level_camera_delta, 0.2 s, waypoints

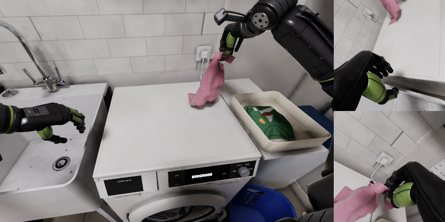R 212 200 539, -1 96 29, -1 -29 96, 0, tips 15 41 123, 21 56 125, 4 57 125, -12 53 121, -28 55 110. L -283 340 273, -2 97 23, -70 15 -70, 35, tips 15 -22 124, 21 -72 125, 4 -71 125, -12 -72 122, -27 -74 109. Base. Head -18 42. Camera 1316, 0 67 74, 100 0 0

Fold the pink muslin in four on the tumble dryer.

R483479475503489500499t500503499i500497499m500499500r500501500l500500500 L500500500500500500501t500500500m500500500r500500500l500500500 B500500500
